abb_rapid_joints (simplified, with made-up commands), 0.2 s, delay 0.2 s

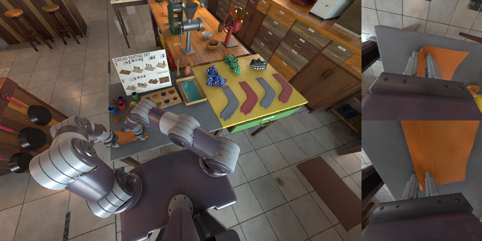R joints -45 71 8 71 0 29 135, 402 151 14, 1 1 -100, 100 0 1, 23. L joints 23 31 74 50 0 24 -113, 402 336 14, 0 0 -100, 100 -1 0, 23. Torso joints 826. Base. Camera 5 -17 844, 47 -15 -87, -30 -96 0
T_ROB_R: MoveAbsJ [-44.9,71.4,7.8,71.1,-0.2,28.9,135.2], v10, fine, tool0;
T_ROB_R: g_MoveTo 23.0;
T_ROB_L: MoveAbsJ [23.0,31.3,73.7,50.5,-0.5,24.3,-113.1], v10, fine, tool0;
T_ROB_L: g_MoveTo 23.2;
Set_torso [826.1];
Set_base [0.0,0.0,0.0];

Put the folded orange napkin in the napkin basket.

T_ROB_R: MoveAbsJ [-44.3,72.3,7.3,69.7,-0.1,30.0,134.5], v30, fine, tool0;
T_ROB_R: g_MoveTo 8.4;
T_ROB_L: MoveAbsJ [22.6,32.6,72.7,49.5,-0.2,24.9,-113.0], v30, fine, tool0;
T_ROB_L: g_MoveTo 9.6;
Set_base [-0.3,0.1,0.0];
